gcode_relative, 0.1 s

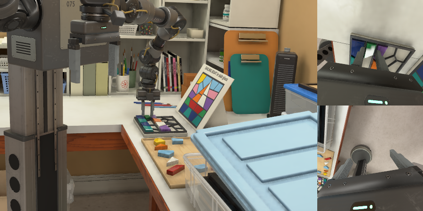R 512 -348 468, 0 0 -100, 0 -100 0, 110. L -93 666 49, 1 0 -100, 65 76 0, 32. Base. Camera 1233 -1107 673, -56 79 -25, 81 59 5

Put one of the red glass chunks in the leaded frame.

T2 G91 G1 X0.0 Y-1.0 Z4.0
